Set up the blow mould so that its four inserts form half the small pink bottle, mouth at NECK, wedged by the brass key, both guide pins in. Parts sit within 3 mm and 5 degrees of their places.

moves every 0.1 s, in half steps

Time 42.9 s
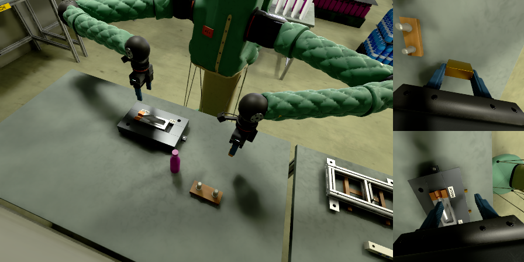C552 R456655423500600499535501594071e367613507 L552656355501600500550500587054e678591377

R423464592e468482623 L388488565501492502500e395480439
R424468589e473484625 L386490566500492500500e382482438
R430480582 L383492567500492500500e375484441
R442488569 L384494566500492500500e373484448
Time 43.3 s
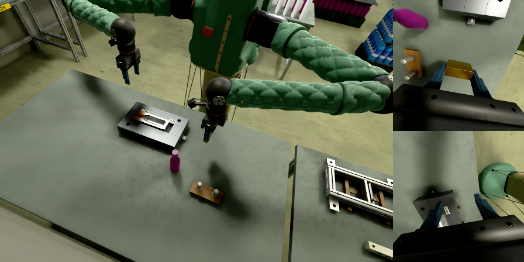C552 R441650441500600499535501594071e361609534 L527655369501600500545500589054e655586365

R459494549 L387498563501492502500e370486456
R476498531500500500500 L389502562501492502500e366490462
R489498515 L389508562501492502500e365498466
L395514560500492500500e368502474
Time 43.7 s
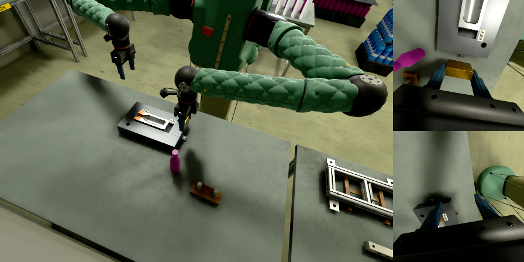C552 R435650446500600499535501594071e360608547 L502657383500600500539500592054e628583357

L411522551500492500500e382512481
L433528538501494502500e411520489
L460530525501496502500e445520492
L482526514
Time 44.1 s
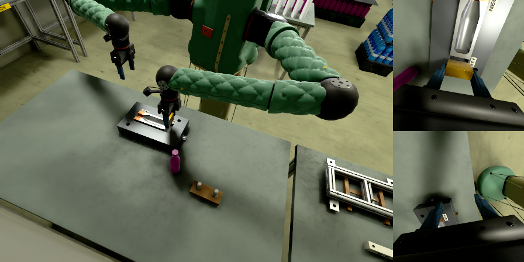C552 R435650446500600499535500594071e360608546 L489664390501600500535499594054e608585354

L497512503
L503502501
hold
hold
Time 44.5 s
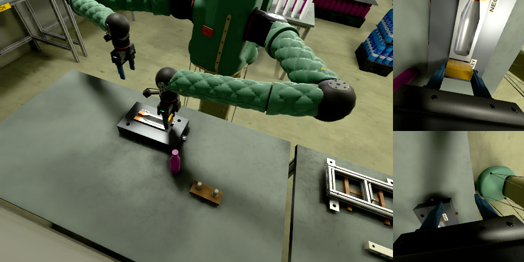C552 R436650446500600499535500594071e360608547 L488665391500600500535499594054e607586354

hold
hold
R504496500 L504494500
R506496500 L506496500
L506496500
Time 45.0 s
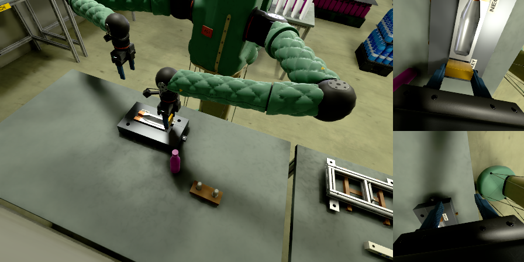C552 R436650446500600499535500594071e360608546 L489665391501600500535499594054e607586354

hold
hold
hold
L503498501
L504500500497500499500
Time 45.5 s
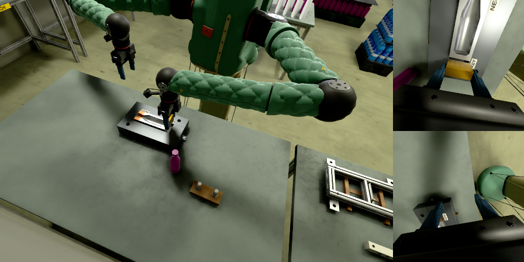C552 R436650446500600499535500594071e360608546 L489665390501600500535499594054e607587354

L504504500497500497500
L503504501
L503506501
L503506501
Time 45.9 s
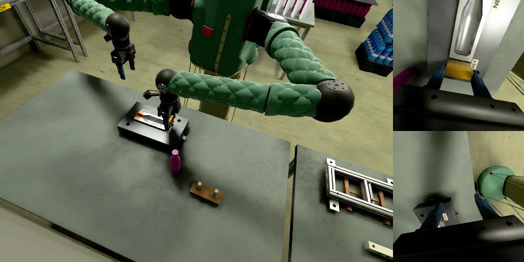C552 R436650446500600499535500594071e360608546 L489667390502600499535500594054e606587354

L503506501
L503504501
L503504501
L501506502
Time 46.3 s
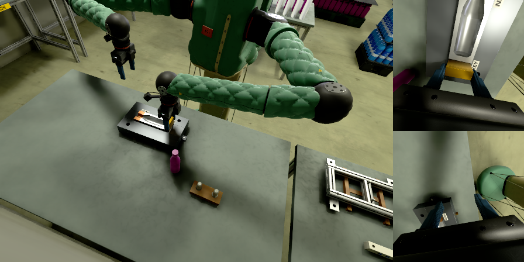C552 R436650446500600499535500594071e360608546 L489670390502600499535500594054e606588354

L501506502
L503506501
L503506501
L503506501
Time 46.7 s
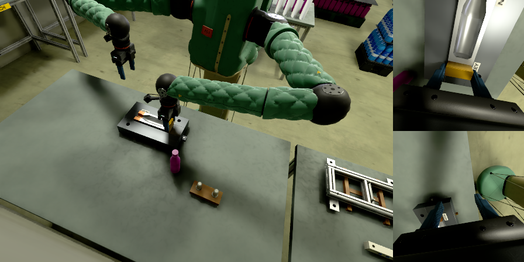C552 R436650446500600499535500594071e360608546 L489672390502600499535500594054e605590354

L503506501
L503506501
L503504501
L503504501
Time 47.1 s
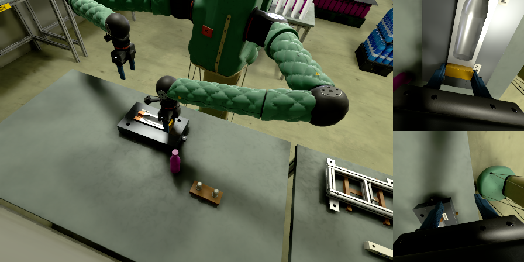C552 R436650446500600499535500594071e360608546 L489675390502600499535500594054e605591354

L503506501
L503506501
L503502501
hold
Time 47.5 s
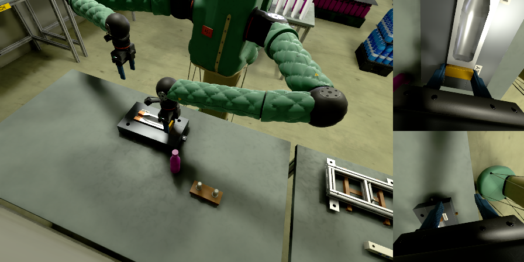C552 R436650446500600499535500594071e360608546 L489676390502600499535500594054e605592353

R502498499
hold
L503504501500500500515
Le491502499
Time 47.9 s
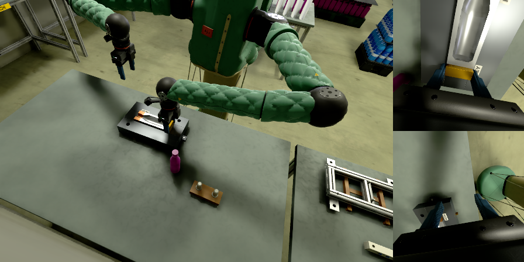C552 R436650446500600499535500594071e360608546 L489676390502600499535500594057e605592353

L503502501
hold
hold
hold
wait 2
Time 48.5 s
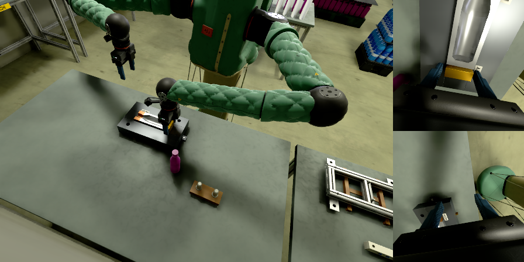C552 R436650446500600499535500594071e360608546 L489676390502600499535500594069e605592353

L503480501
L504462500
L511446495500498500500
L525438488500496500493
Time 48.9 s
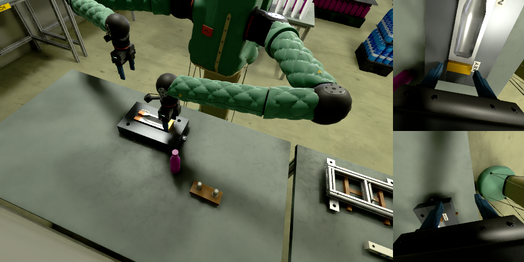C552 R436650446500600499535500594071e360608546 L490670390502600499535500594069e607589354

L549444467501494502500e561478507
L574456444501490502492e589484511
L587472428500488500500e598498514
L592482417500486500493e602508517
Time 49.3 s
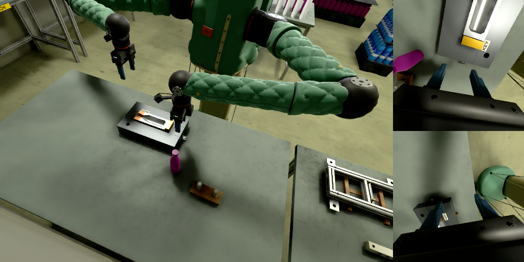C552 R436649446500600499535501594071e360608546 L503660379501600499529500596054e625584356

L588492413500486500500e590510520
L581494407500486500493e584514520
L573496399500486500500e570516519
L568498397500486500500e554514517
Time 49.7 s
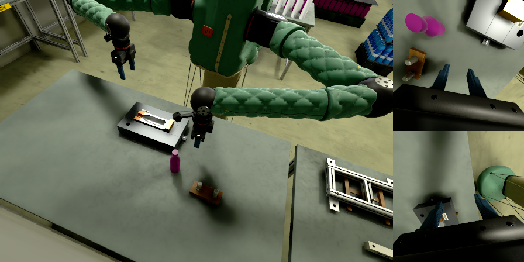C552 R436650446500600499535500594071e360608546 L520659358501600500518500598040e645587361

L560500393500486500500e538512513
L554502389498486501500e525512509
L544504391498488501500e510514503
L535508395498488501500e497512497
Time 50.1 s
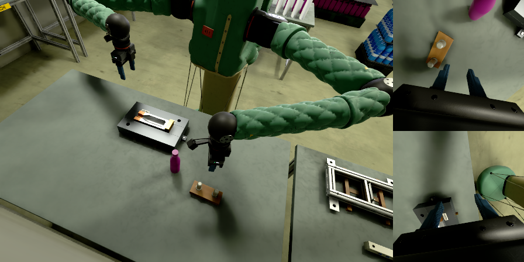C552 R436650446500600499535500594071e360608546 L532660334500600501508499600040e654589364

L525518408498488501500
L517526426498490501500
L512528454500494500500
L506522478
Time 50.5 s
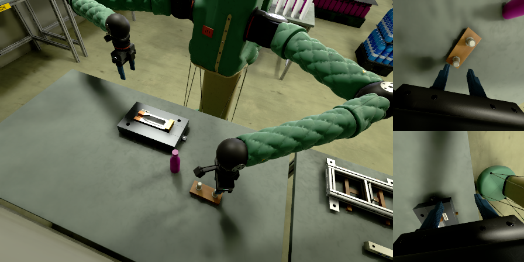C552 R436650446500600500535500594071e360608546 L536666318500600501501499600040e654592364

L503512492497498499500
hold
hold
hold
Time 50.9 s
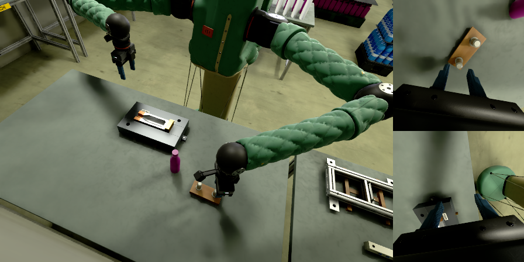C552 R436650446500600499535500594071e360608546 L537668317500600500500500600040e653592364

hold
L499498503
L497498503
hold
hold
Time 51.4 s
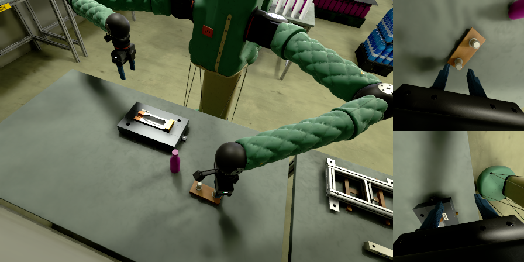C552 R436650446500600500535500594071e360608546 L536668317500600500500500600040e653593363

hold
L502514504
L503532503
L503542501e482514492
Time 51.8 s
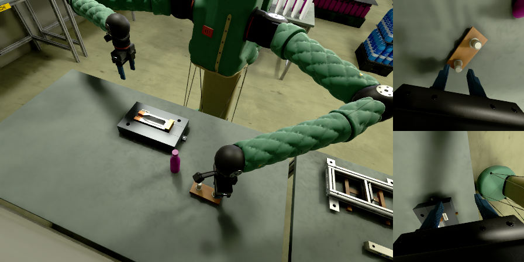C552 R436650446500600499535500594071e360608546 L536673317500600500500500600040e653594363

L503538501
L502528504
L501512502
L501504502
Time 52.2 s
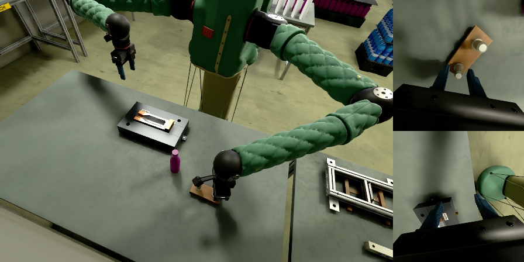C552 R436650446500600499535500594071e360609546 L537678317500600500500500600040e652596363

hold
hold
hold
L501498502500502500460
L501500502
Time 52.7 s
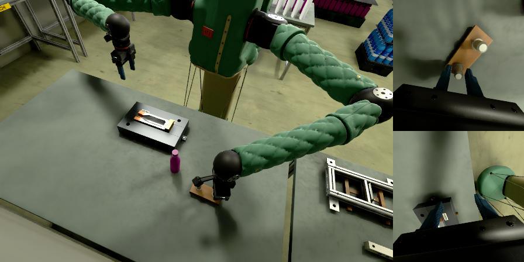C552 R436650446500600500535500594071e360609546 L537679317500600500501500600021e652596363

hold
hold
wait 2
L501480502
L500460504
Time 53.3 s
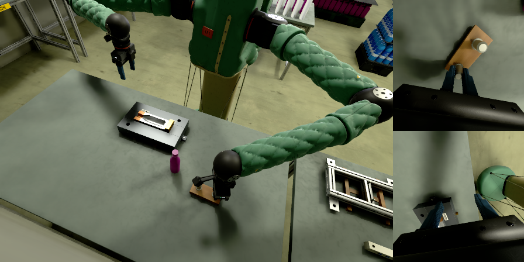C552 R436650446500600500535500594071e360609546 L537678317500600500501500600017e652596363

L496432512500498500500
L493416525500494500500e493472499
L478418552500490500500e488466498
L464436582500488500500e481472495
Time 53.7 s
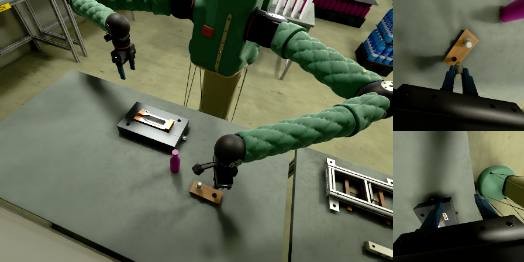C552 R436649446500600500535500594071e360608546 L534662323500600500497500600017e653589364

L454458605500486500500e473482492
L449472614500484500500e469486489
L447486621502484499500e455492484
L448490622503484501500e450492484
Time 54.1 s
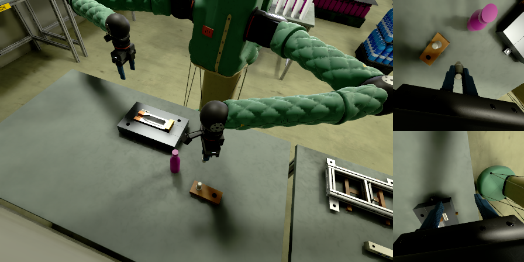C552 R436650446500600500535500594071e360608546 L524656346500600499486501599017e648586362

L448494622501484502500e443494482
L446496623500484500500e438492480
L448500622502484499500e429492479
L449502620503484501500e419494481
